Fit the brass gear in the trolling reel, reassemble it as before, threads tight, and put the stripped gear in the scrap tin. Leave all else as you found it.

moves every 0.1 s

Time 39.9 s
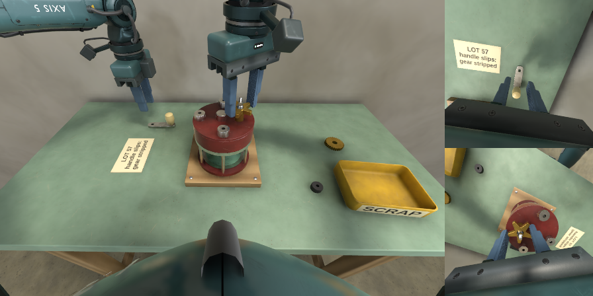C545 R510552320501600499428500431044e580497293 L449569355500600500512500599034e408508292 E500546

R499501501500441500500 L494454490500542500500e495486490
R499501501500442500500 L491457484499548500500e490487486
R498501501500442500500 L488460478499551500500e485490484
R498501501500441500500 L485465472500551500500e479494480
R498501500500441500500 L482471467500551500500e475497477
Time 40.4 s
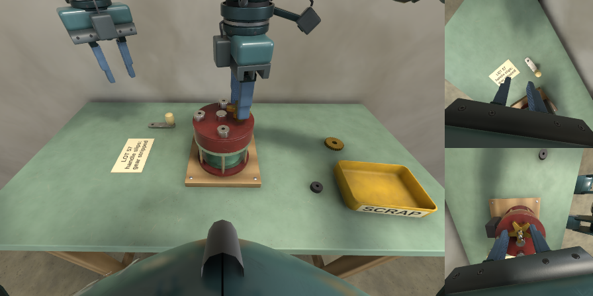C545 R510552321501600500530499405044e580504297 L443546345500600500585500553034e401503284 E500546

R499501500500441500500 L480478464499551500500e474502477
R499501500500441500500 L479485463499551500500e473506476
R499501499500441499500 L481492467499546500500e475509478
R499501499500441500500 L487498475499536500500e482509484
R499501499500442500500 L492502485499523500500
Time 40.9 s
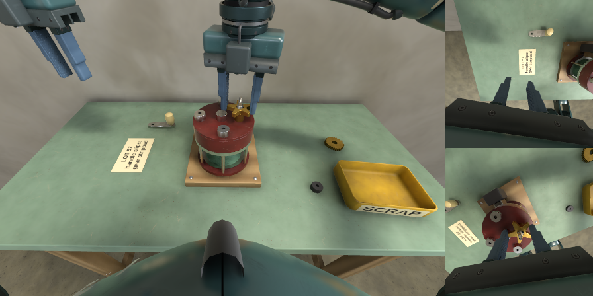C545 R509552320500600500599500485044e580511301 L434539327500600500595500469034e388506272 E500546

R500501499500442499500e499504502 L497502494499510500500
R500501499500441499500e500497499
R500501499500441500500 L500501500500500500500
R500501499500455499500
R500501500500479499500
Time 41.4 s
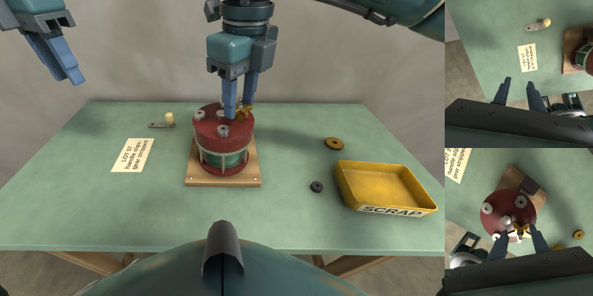C545 R509551319500600500568500574044e580514302 L433539325500600499592500460034e386507271 E500546

hold
hold
R500501500500500500516
hold
hold
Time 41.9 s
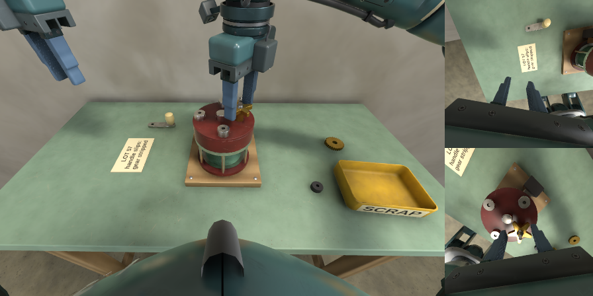C545 R509552319500600500559500581054e580514302 L433539325500600500592500460034e387506270 E500546

hold
R500500500500504500500
R500500501500524500500
R500500501500546500500e501490496
R501499501500556500500
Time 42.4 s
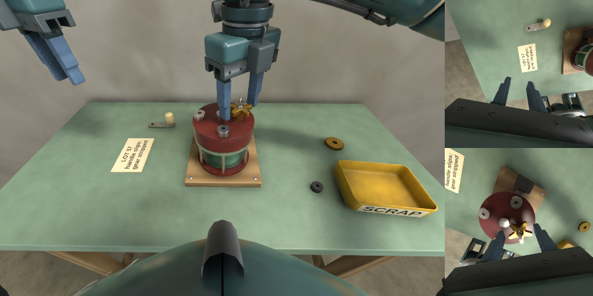C545 R509552320501600500578500563060e580512301 L433539325500600500592500460034e387506271 E500546

R501499502500557500500
R501500501500557500500e501487494
R500500500500557500500
R500500500500557500500
R500500500500557500500e500487493
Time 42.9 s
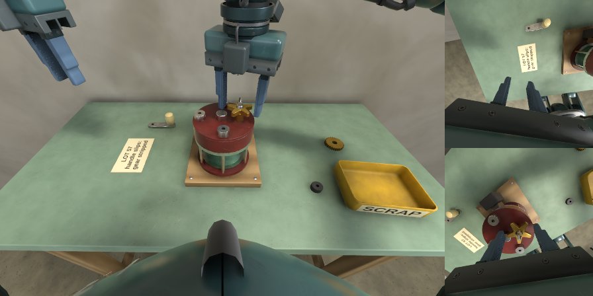C545 R510552320501600499592499461060e581506298 L433539325500600500592500460034e387507271 E500546

R500500500501557500500
R500500500501557500500
R500500500500557500500e499486492
R500500500500557501500
R500500500501557500500
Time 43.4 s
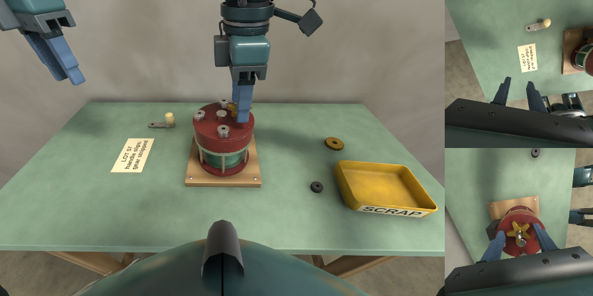C545 R510552320501600499497499400060e580498294 L433539325500600500592500460034e387506271 E500546

R500500500500557500500e496485491
R500500500500557500500
R500500500500557500500
R500500500500557500500e494485489
R500500500501557500500
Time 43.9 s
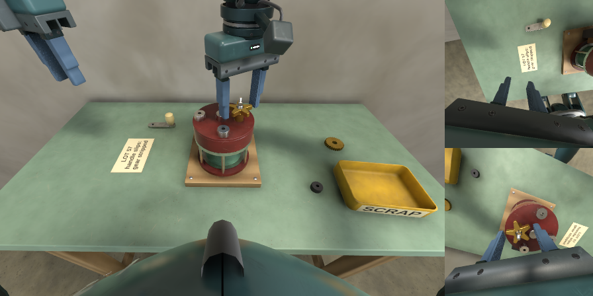C545 R510552320501600499410500457060e577490289 L433539325500600499592500460034e387507270 E500546

R500500500501557500500
R500500500500557500500e491484487
R500500500500557500500
R500499500500557500500
R500500500500557500500
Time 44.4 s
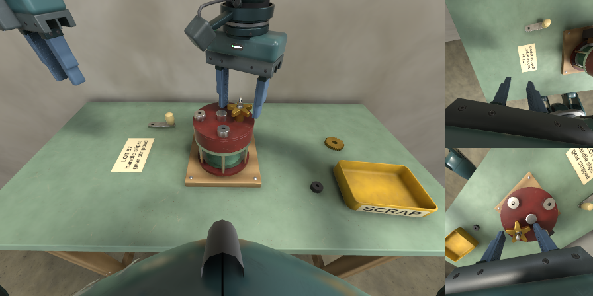C545 R510552320501600499420501560060e572482282 L433539325500600500592500460034e387506271 E500546

R500500501501556500500
R500500501501557500500e491491490
R500500502500553500500
R500500502500533500500
R500500501500511500500
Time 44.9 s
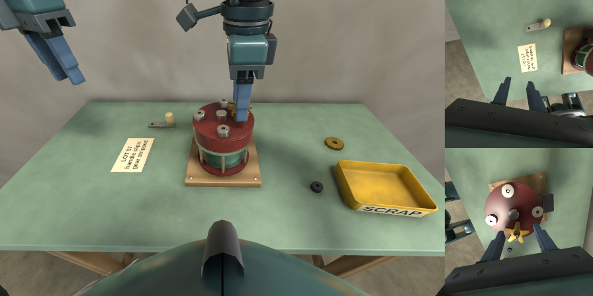C545 R510552321501600500500500600060e567476276 L433539325500600499592500460034e387506271 E500546

hold
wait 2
R500500500500500500460
R500500500500500500460
R500500500500500500460
hold
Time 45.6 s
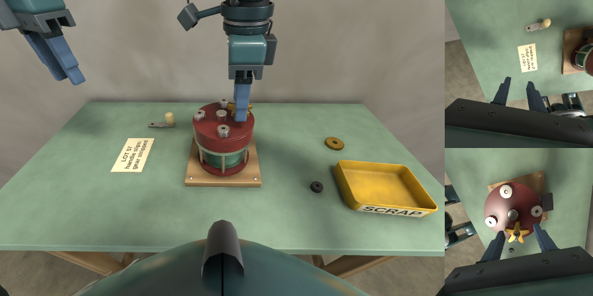C545 R510552321501600499502501600056e567476276 L433539325500600500592500460034e387506271 E500546

hold
R500500500500500500460
R500500501501500500460
R500500501500500500490
R500500501500496500490
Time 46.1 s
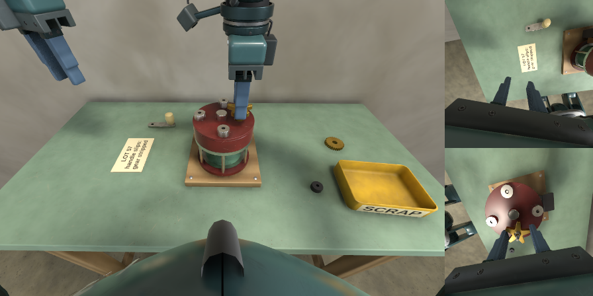C545 R510552321501600499501501600044e567477276 L433539325500600500592500460034e387506271 E500546

R500500501501475500490
R499500500500453500500
R499500500500443500500
R499500499500442500500
R499500499500442500500
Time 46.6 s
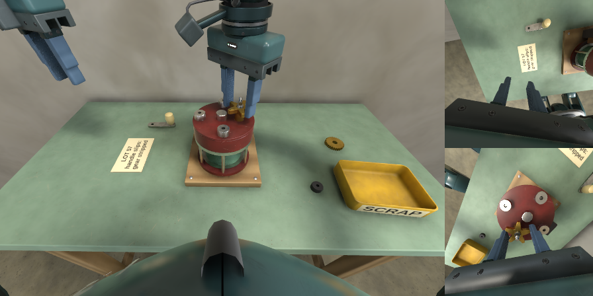C545 R509552320501600500421501561044e573483283 L433539325500600500592500460034e387506271 E500546

R499500499500442500500e510514512
R500500499500442500500
R500499498499441500500
R500499498499441500500e507514511
R500499498500442500500
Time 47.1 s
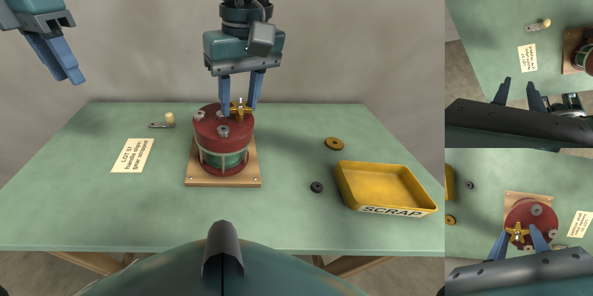C545 R509552319501600500410500456044e578491289 L433539325500600500592500460034e387507270 E500546

R501499499500442500500
R501499499499442500500 L500500500
R501499499500442499500e503514508
R501499499500442499500
R501499499500441500500
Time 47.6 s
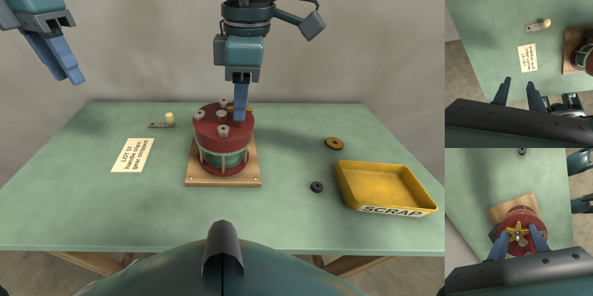C545 R510552319501600500488500401044e581500295 L433539325500600499592500461034e387506270 E500546

R501499500500441500500e502512507
R501499500500442499500
R501499500500442500500
R501499500499442500500
R500499500500441499500e499510505
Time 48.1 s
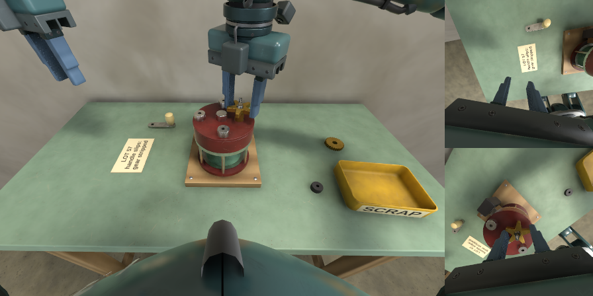C545 R510552319500600500584500445044e582508299 L433539325500600499592500460034e387507270 E500546

R500499500500441499500
R500499500499442499500
R500499500499442499500
R499499500500441499500e497508504
R499499500500441499500
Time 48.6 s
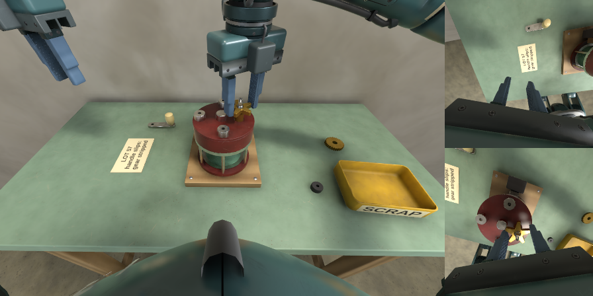C545 R510552320500600500586500551043e581514301 L433539325500600499592500460034e387506270 E500546

R499499500500445499500
R499499500500466499500
hold
hold
R500499499500500499500
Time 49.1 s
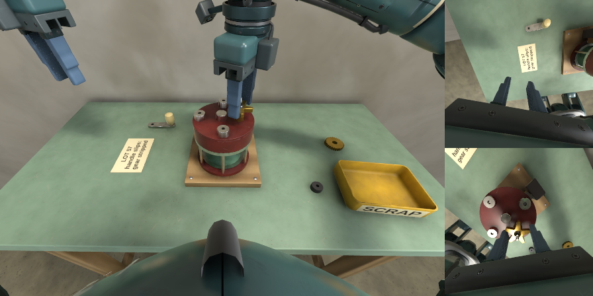C545 R510552320500600500549500587043e580517303 L433539325500600499592500460034e387506270 E500546

R500499499500500499516
hold
hold
hold
R500500500500504500500
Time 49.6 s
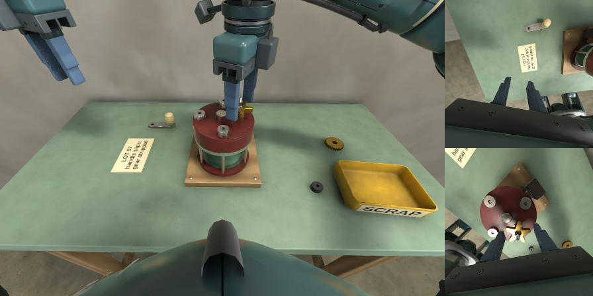C545 R510551320501600500550500587059e580516303 L433539326500600500592500460034e387506271 E500546

R500500500500524500500
R499500499500545500500e502483493
R499500499500555500500e503475489
R500500499500557500500
R500500499500557500500
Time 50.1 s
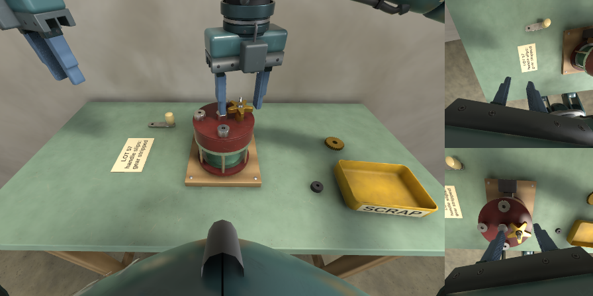C545 R510551320501600499599499516059e581509299 L433539326500600500592500460034e387506271 E500546

R500500500500557500500e501487494
R500500500501557500500
R500500500501557500500
R500500500500558501500e500486492
R500500500500558501500
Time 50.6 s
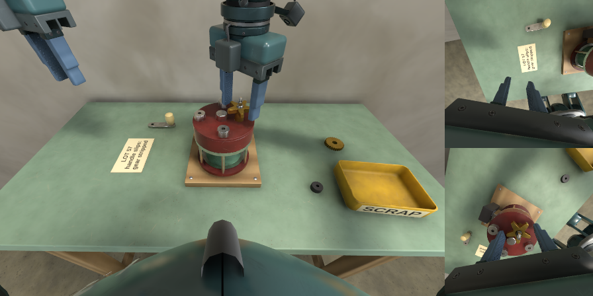C545 R510552320501600499568499426059e581502296 L433539325500600499592500460034e387507270 E500546

R500499500500557500500
R500500500500557500500
R500500500500556500500
R500500499500556500500
R500500500501557500500
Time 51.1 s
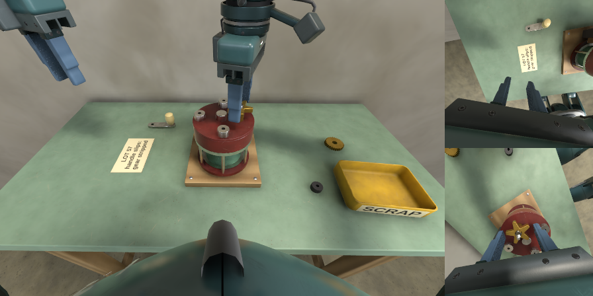C545 R510552320501600499457500410059e579495292 L433539326500600499592500460034e387507271 E500546

R500500500500558500500
R500500500500557500500e494485489
R500500500500557500500
R500499500501557500500
R500499500501557500500e491483487
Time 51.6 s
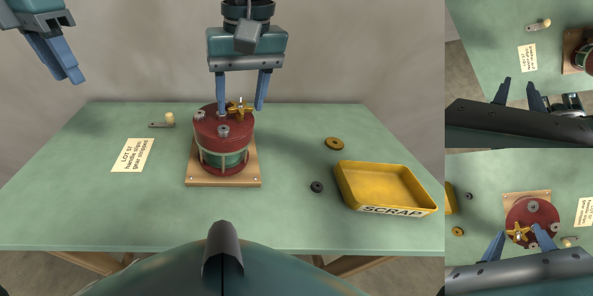C545 R510551320501600500400501497059e576487286 L433539326500600499592500460034e387506271 E500546

R500500500500557500500
R500500500500557500500
R500500500500557500500e487484485
R500500500500557500500
R500500499500557500500e492491490
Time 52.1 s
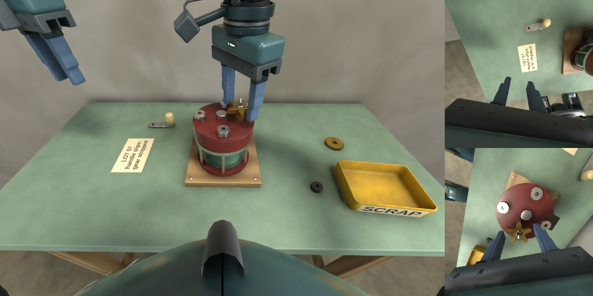C545 R510552320501600499451501587059e570478278 L433539326500600500592500460034e387506271 E500546

R500500498500553500500e497496494
R501500498500533500500
hold
hold
R500500500500500500500
hold
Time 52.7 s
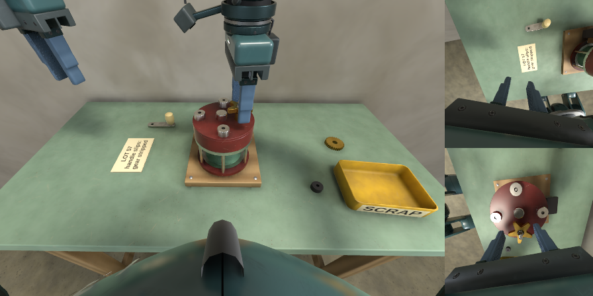C545 R510551319501600499489501599059e569477276 L433539326500600500592500460034e387506271 E500546

R500500500
R500500500500500500460
R500500500500500500460
R500500500500500500460
R500500500500500500460
R500500499500499500490
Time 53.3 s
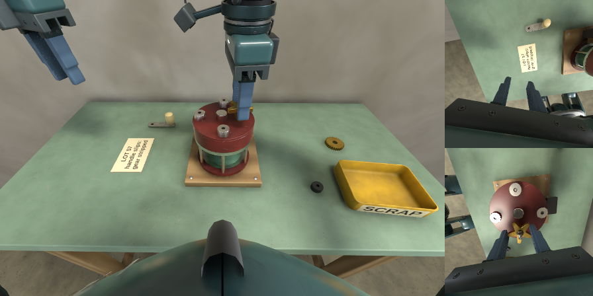C545 R510551319501600499489501599044e569477276 L433539325500600499592500460034e387506271 E500546

R500500499500500500490
R500500499500496500490
R501500500500476500500
R501500500500454500500
R501500501500445500500
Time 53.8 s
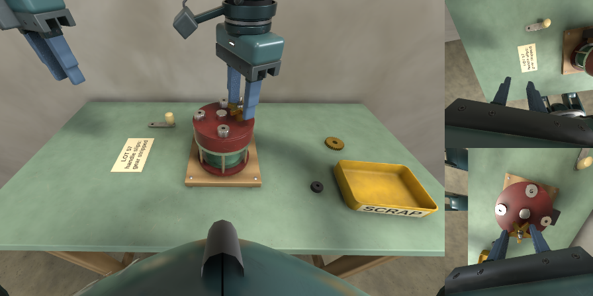C545 R510551319501600499445501584044e572480279 L433539325500600500592500460034e387506271 E500546

R501500501500443500500
R501500501500443500500
R501500501500443500500
R501500502500443499500e507514512
R500500502500443499500
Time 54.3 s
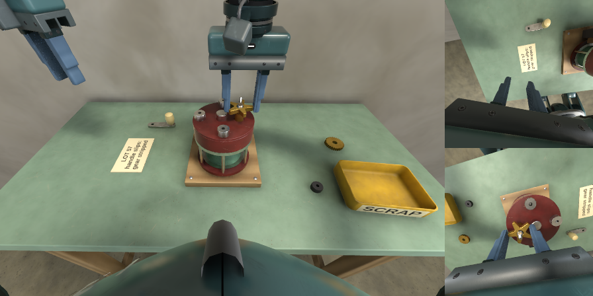C545 R511551320501600500400501501044e578489287 L433539325500600500592500460034e387506271 E500546

R500500502500443499500
R500500502500443499500
R499500501500443499500e502513509
R499500501500443499500
R499500501500443500500
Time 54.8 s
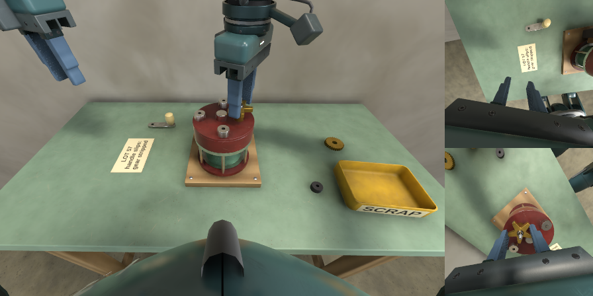C545 R510551320501600499462500407044e580498293 L433539325500600500592500460034e387507271 E500546

R499500501500443500500e500512508
R498500500500443499500
R498500500500443500500
R499500499500443500500
R499500499500443500500e499511506
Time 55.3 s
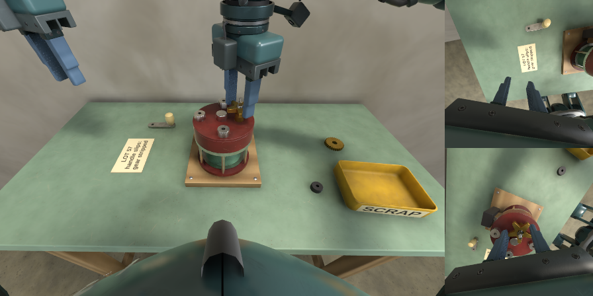C545 R510551320501600500564499423044e581505298 L433539325500600499592500460034e387507270 E500546

R499500499500443500500
R499500499500442500500
R499500499500443499500e498510505
R500500498500443499500
R500500498500443499500
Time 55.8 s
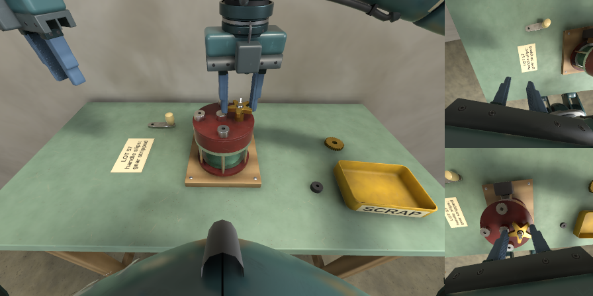C545 R509551320500600500598500522044e580511301 L433539325500600499592500460034e387507270 E500546

R500500498500443499500e500500500
R501500499500443499500e500496498
R501500499500447499500
R501500499500467499500
R500500499500488499500
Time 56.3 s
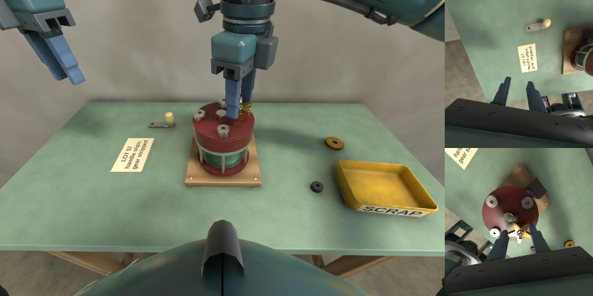C545 R509551319500600500549500587044e580513301 L433539325500600499592500460034e387506270 E500546

hold
hold
R500500500500500499516
hold
hold
